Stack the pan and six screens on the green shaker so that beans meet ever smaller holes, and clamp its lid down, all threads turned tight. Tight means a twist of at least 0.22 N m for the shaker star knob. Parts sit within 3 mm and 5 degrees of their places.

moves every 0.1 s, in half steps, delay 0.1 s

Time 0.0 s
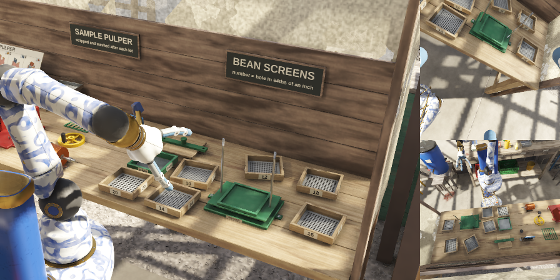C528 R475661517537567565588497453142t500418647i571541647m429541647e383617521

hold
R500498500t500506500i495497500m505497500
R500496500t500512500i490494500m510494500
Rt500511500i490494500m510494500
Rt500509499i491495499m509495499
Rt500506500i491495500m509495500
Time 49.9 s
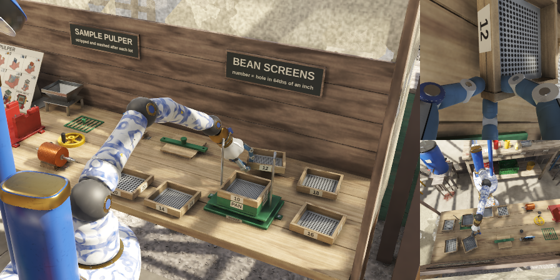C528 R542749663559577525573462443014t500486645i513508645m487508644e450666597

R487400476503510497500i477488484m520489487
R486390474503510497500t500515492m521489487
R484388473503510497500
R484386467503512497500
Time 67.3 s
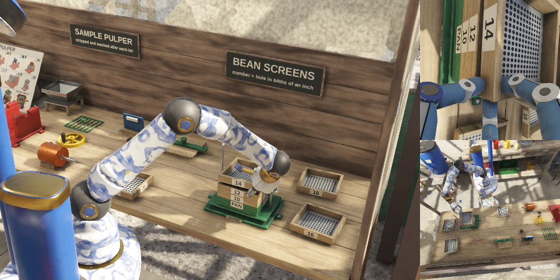C528 R545733593489576564573462557014t500485644i513508645m487507644e485641534

R497502508t500511495i479491486m518489488
R498502506502500501500
R499506502506500502500
R500510500509500503500
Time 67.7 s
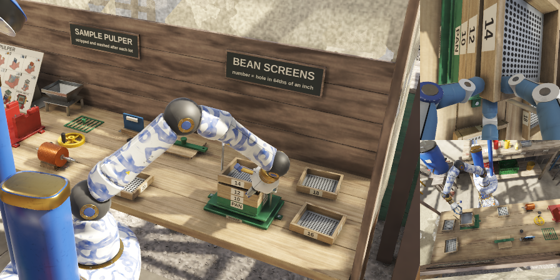C528 R545734594489576564573462557014t500485644i513508645m487507644e486641534

R501512496509502503500
R502510494508502501500
R502506494
R501502496500500500500t500508496i484493490m514492492
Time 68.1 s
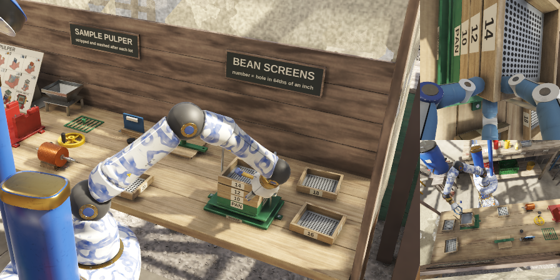C528 R545736593489572568574460554014t500485644i513508645m487507644e488643532

R501500498t500503499i494498497m505497498
Rt500499500i500501500m499500500
Rt500498500i501501500m498500500
Rt500498500i501501500m498501500
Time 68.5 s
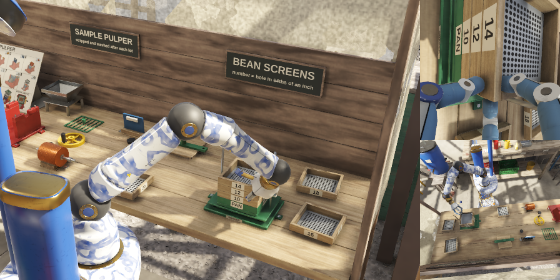C528 R545737593489573568574461555017t500483644i515509645m486508644e488643533

Rt500497500i501501499m498501500
Rt500493501i506504500m494503501
Rt500490501i510506500m491505501
Rt500492502i510506501m492505502
Rt500495501i506503501m494504501
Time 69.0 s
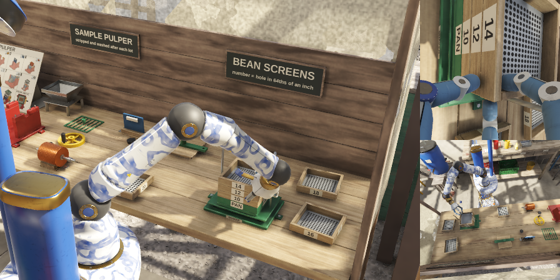C528 R545737593489573568574461555033t500475645i522513645m479512645e488643532

Rt500497501m497502501
R499496502t500498501
R499494504
Rm499500500
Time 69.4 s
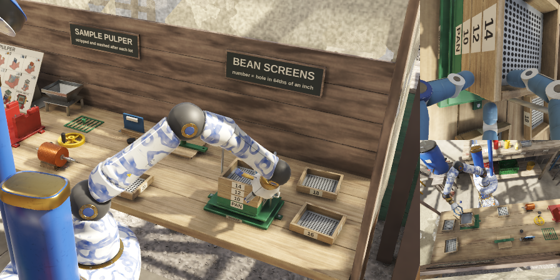C528 R545736593489573568574461555042t500471646i526515646m475514646e488643533

hold
hold
R499470497t500504500i497498500m503498500
R498442493
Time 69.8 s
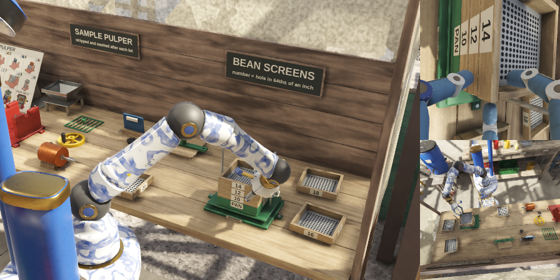C528 R545734593489573568574461555042t500471647i525515646m475514646e487642533

R497442484499512504500t500501500i499499500m501500500
R498458476498524506500t500505498i494496498m506497498
R500472470497534508500t500501500i499499500m501500500
R503478469495538509500t500505498i495497498m506497498
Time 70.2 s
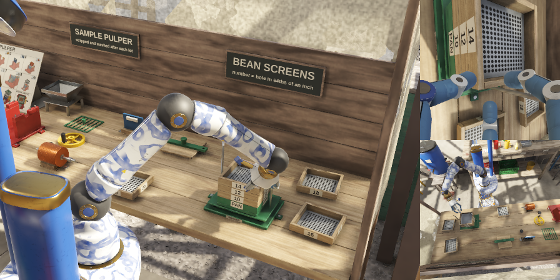C528 R545724589497573568582464543032t500476646i521512645m479512645e479634531

R510488474497538509500t500510497i488494495m512493495
R515498476497538509500t500499501i501501501m499501501
R521508478497538509500
R526516482497538509500
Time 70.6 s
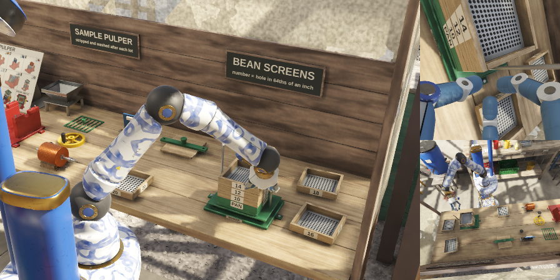C528 R548723583510575565593470519027t500478646i518511645m482511645e475631530

R531526484497540509500
R536534488499540508500t500499500
R541542492499538508500m499500500
R547552494499538508500
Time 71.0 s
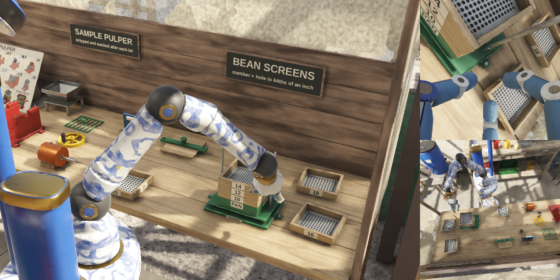C528 R556730580523577560597477493034t500475647i522513646m479513646e477633532

R555560496499540508500
R555564501499540508500
R552564502499538508500
R546558502502536507500
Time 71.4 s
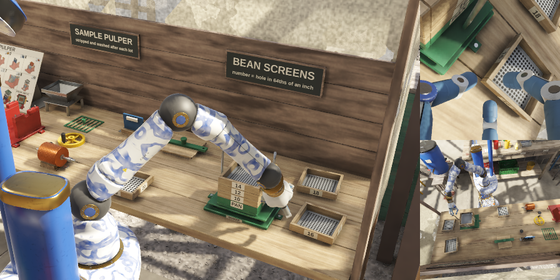C528 R567743579533579551593483466034t500475647i522513646m478512646e485641536

R535542502501530504500
R525528503501520503500
R512514502500510500500
R504504501500504500500
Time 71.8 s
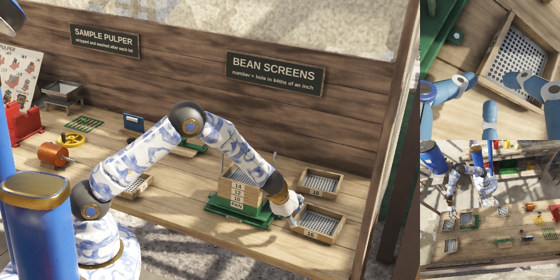C528 R573750579539580546587486452034t500475647i522513646m478512646e489645539

hold
hold
R506518502
R509538505
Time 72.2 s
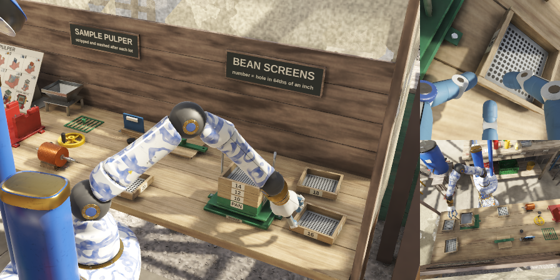C528 R573751580539580546586486452034t500475647i522513646m478512646e489646539

R511546506
R508542507
R506536506
R505534504t500503500i498499500m502499500
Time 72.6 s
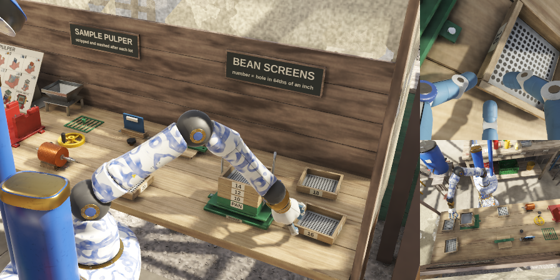C528 R575760581539580546586486452034t500475647i522513646m478512646e494653539

R501524503t500505500i496498500m504498500
R497512503t500505500
R497504503t500505500i496498500m504498500
Rt500505500i496498500m504498500
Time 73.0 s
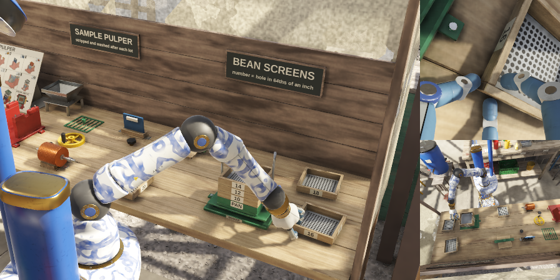C528 R575764582539580546586485452025t500480647i518511646m482511646e495655538

R500500500t500505500i496498500m504498500
Rt500500499i496497500m504497500
Rt500499500i496497500m502499500
Ri496497500m499500500
Rt500509497i491495495m510495495
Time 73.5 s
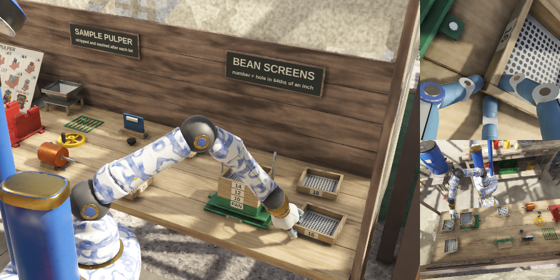C528 R575764582539580546586485452019t500482647i514508647m485509647e495655538

Rt500516492i482490488m519489488
Rt500516492i482490487m519489488
R500498500i482489488
R500490500498500499500i483489489m518492490
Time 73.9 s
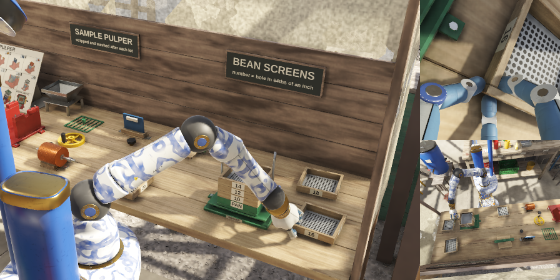C528 R575764582539580546586486452013t500486645i512508646m487506645e495655538

R498482499498502499500
R495476496495512496500t500513494
R494472494492524493500
R490470492489532490500t500514494i482487487m520492489
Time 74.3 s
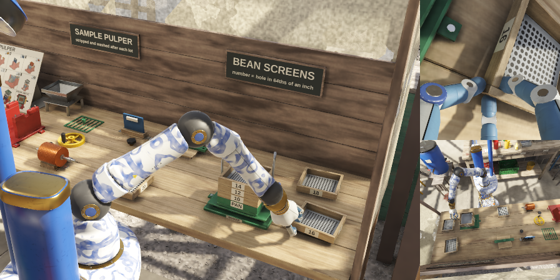C528 R575760581544580540582482445013t500486645i512509646m486506646e492650540

R488468491487536489500t500515492i479485484m523491486e485468460
R487468489486538491500t500517491i477483482m525489484e496478441
R490468488488536491500t500518490i476483481m526488483e493484466
R495478496492522493500i476483481e493490495
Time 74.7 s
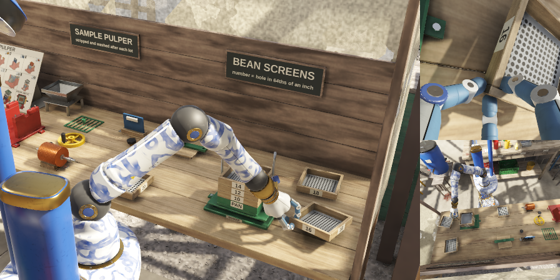C528 R572754578557580519563471428012t500487645i512508646m487507645e489645533

Re497496503
R500498500499502497500
R501498498
hold
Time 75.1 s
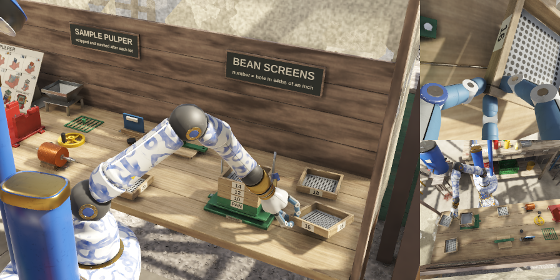C528 R572753578559579515560469426012t500487645i513508646m488507645e489644534

hold
Rm525489483
R502498501
hold
